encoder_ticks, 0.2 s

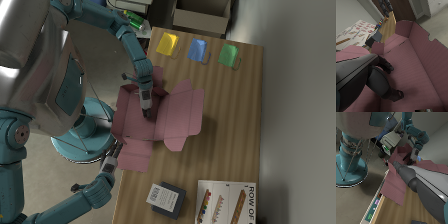R joints 18 69 -15 125 93 -77 -46, 342 -285 908, -3 -10 -99, 11 99 -10, 29, tips 55 104 75, 26 143 97, 4 153 102. L joints 42 27 -55 107 51 -66 -12, 425 30 817, 1 -1 -100, -36 93 -1, 65, tips 13 -6 124, 21 -86 125, 4 -85 125. Torso joints 292. Base. Camera 501 -336 1919, 3 31 -95, 99 15 8
2249,2831,1879,3466,3110,1172,1519,29,55,104,75,26,143,97,4,153,102,2523,2358,1425,3264,2627,1295,1914,65,13,-6,124,21,-86,125,4,-85,125,292,0,0,2048

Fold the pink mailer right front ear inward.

2302,2822,1815,3514,3022,1102,1552,30,56,104,75,26,143,97,4,152,102,2514,2358,1420,3251,2624,1307,1906,63,15,-9,125,21,-87,126,4,-86,125,291,0,0,2048
